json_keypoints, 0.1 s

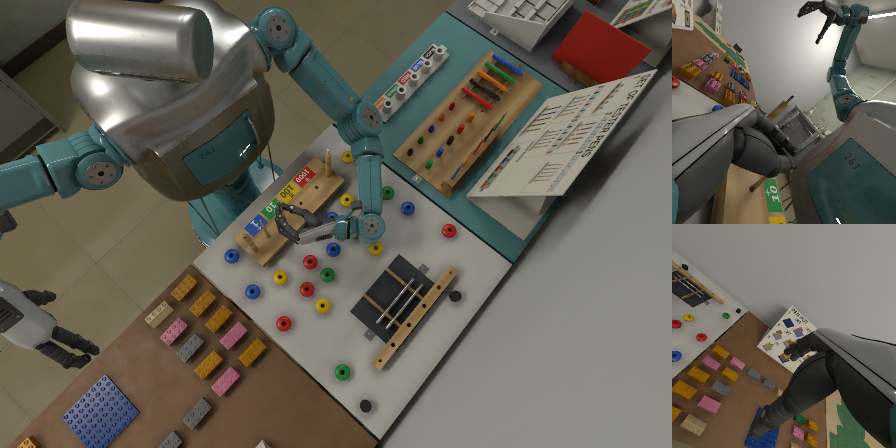R 394 -408 1218, 0 0 -100, 100 0 0, 96, tips 15 -12 123, 21 106 124, 4 106 125. L 377 4 930, -99 -14 0, -14 99 0, 4, tips 15 -37 125, 21 -56 125, 4 -56 125. Base. Camera 709 -135 1882, -22 21 -95, 68 73 1
{"right": {"points": [393.8, -408.3, 1337.5, 335.6, -408.2, 1217.6, 451.6, -408.2, 1217.5], "thumb": [15.0, -12.0, 123.1], "index": [21.2, 105.6, 124.3], "middle": [4.0, 106.3, 125.3]}, "left": {"points": [495.7, 20.3, 930.0, 375.2, 15.5, 930.0, 378.5, -8.1, 929.9], "thumb": [14.8, -37.2, 124.8], "index": [21.2, -55.8, 125.4], "middle": [4.1, -56.1, 125.5]}, "base": [0.0, 0.0, 0.000]}

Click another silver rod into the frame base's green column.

{"right": {"points": [393.7, -408.3, 1337.5, 335.6, -408.2, 1217.6, 451.6, -408.2, 1217.5]}, "left": {"points": [494.3, 20.3, 936.1, 374.0, 13.5, 936.0, 376.8, -6.3, 935.9], "thumb": [13.8, -42.2, 122.8], "index": [20.9, -51.9, 124.6], "middle": [4.5, -54.2, 124.6]}}
